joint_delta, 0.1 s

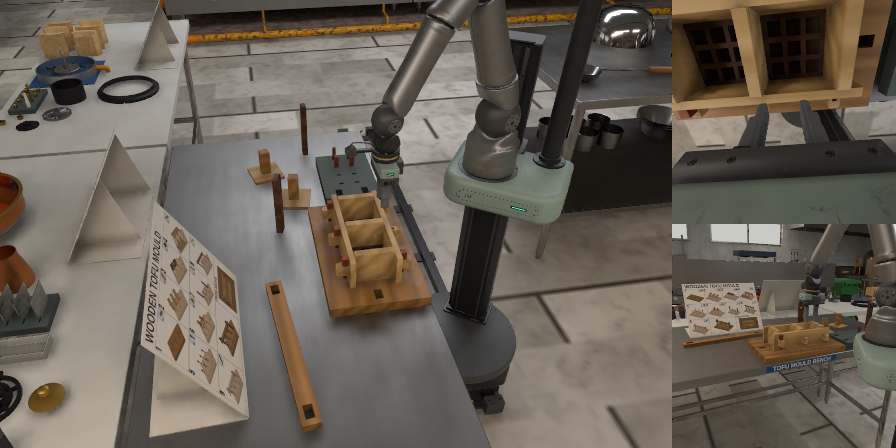R joints 33 15 -3 135 2 30 16, 322 -206 157, 0 0 -100, -81 -59 0, 36. Torso joints 582. Base. Camera 1421 211 969, -71 -36 -61, -45 90 -1

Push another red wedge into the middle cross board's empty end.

R581497479508506496393500 B500500500
